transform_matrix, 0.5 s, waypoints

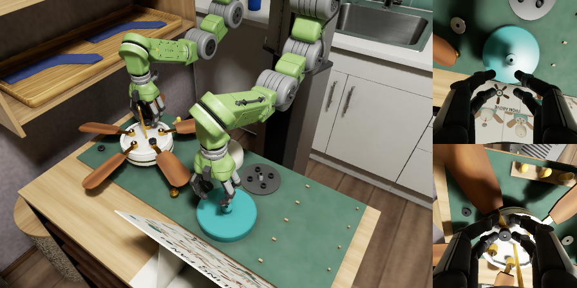R 513 -64 110, 0 0 -100, -49 87 0, 16, tips 19 -17 147, 18 15 147, -18 19 148, -18 -20 148. L 535 348 139, 0 0 -100, -50 87 0, 31, tips 19 23 146, 18 -24 147, -18 -23 146, -18 24 147. Base. Camera 812 760 786, -41 -59 -69, -81 59 -3
right matrix: -0.874 -0.487 0.005 0.513 -0.487 0.874 -0.001 -0.064 -0.004 -0.003 -1.000 0.110; gripper: 0.016; thumb: 0.019 -0.017 0.147; index: 0.018 0.015 0.147; middle: -0.018 0.019 0.148; ring: -0.018 -0.020 0.148
left matrix: -0.866 -0.500 0.001 0.535 -0.500 0.866 0.002 0.348 -0.002 0.001 -1.000 0.139; gripper: 0.031; thumb: 0.019 0.023 0.146; index: 0.018 -0.024 0.147; middle: -0.018 -0.023 0.146; ring: -0.018 0.024 0.147
base: 0.000 0.000 0.000

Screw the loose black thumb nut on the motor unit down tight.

right matrix: -0.999 0.044 0.000 0.511 0.044 0.999 -0.001 -0.055 0.000 -0.001 -1.000 0.109; gripper: 0.032; thumb: 0.019 -0.024 0.147; index: 0.018 0.024 0.147; middle: -0.018 0.024 0.146; ring: -0.018 -0.023 0.146
left matrix: -0.866 -0.500 0.001 0.535 -0.500 0.866 0.003 0.348 -0.003 0.002 -1.000 0.139; index: 0.018 -0.023 0.147; ring: -0.018 0.024 0.146
